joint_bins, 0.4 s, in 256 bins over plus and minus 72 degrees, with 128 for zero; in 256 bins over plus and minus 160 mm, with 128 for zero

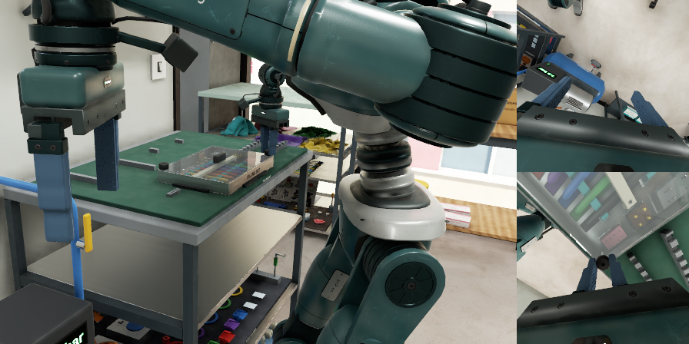R joints 92 119 -121 134 -112 71 -21, 186 -432 903, 0 0 -100, 65 -76 0, 23. L joints 18 86 -3 105 90 -105 16, 360 478 1089, 0 0 -100, 0 100 0, 110. Torso joints 459. Base. Camera 203 885 1251, 1 -95 -30, -100 -2 4

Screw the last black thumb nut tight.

141 133 120 128 126 135 211 46 127 128 128 128 128 128 128 255 128 128 128 128
